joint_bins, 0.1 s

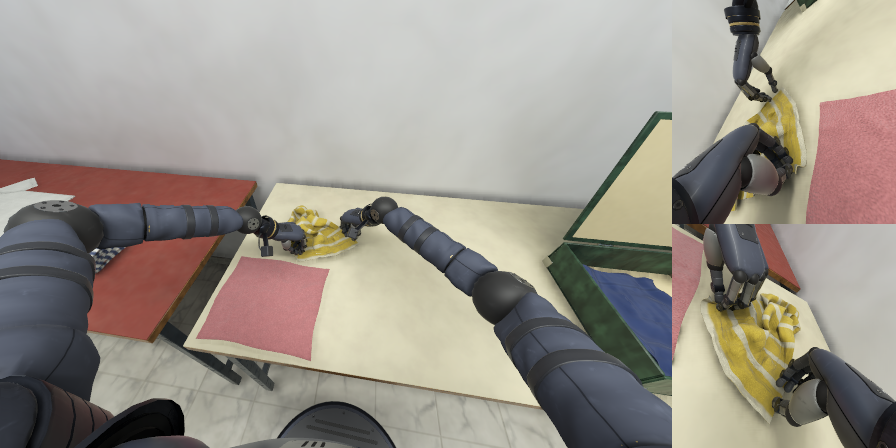R joints 61 6 -69 56 59 -48 -11, 659 55 30, 9 -2 -100, 59 80 4, 14, tips 15 33 124, 21 61 125, 4 62 125, -13 62 122, -28 63 110. L joints 82 51 -114 89 100 -22 -26, 568 226 15, 6 1 -100, -60 80 -3, 0, tips 16 -46 121, 22 -58 125, 4 -54 124, -13 -52 121, -28 -53 109. Torso joints 702. Base. Head 10 45. Camera 129 14 616, 70 12 -71, 17 -99 0

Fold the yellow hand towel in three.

126 131 129 134 124 127 138 61 128 127 128 128 129 128 128 129 128 128 129 128 128 130 128 128 128 128 128 128 128 128 0 128 128 128 128 128 128 128 128 128 128 128 128 128 128 128 128 128 128 128 128 128
